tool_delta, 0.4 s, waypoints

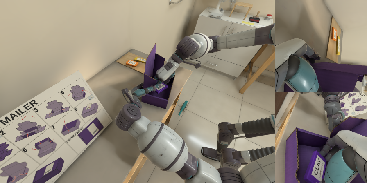R 143 548 555, -13 98 16, -82 -2 -58, 77, tips 21 10 153, 30 109 155, 6 105 154. L 69 507 503, 75 -1 66, 52 -61 -60, 119, tips 22 14 152, 30 -129 154, 6 -130 155. Base. Camera 1416, 2 74 68, 100 -2 0

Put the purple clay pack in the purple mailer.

R505501535502503500485t501517499i499487500m500497500 L500500500t500500500i500500500m500500500 B500500500
